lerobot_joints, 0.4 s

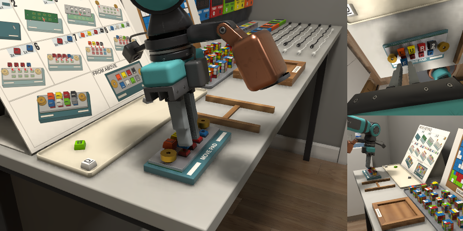R joints -56 8 102 6 81 -151, 387 527 56, -18 -10 -98, 44 -90 1, 15. Camera 20 819 293, 74 -54 -40, -59 -81 -1
{"j1.pos": -56.3, "j2.pos": 7.9, "j3.pos": 102.0, "j4.pos": 5.6, "j5.pos": 80.5, "j6.pos": -151.5, "grip.pos": 14}

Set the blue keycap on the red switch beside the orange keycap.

{"j1.pos": -56.3, "j2.pos": 8.1, "j3.pos": 102.4, "j4.pos": 5.5, "j5.pos": 80.0, "j6.pos": -151.7, "grip.pos": 12}
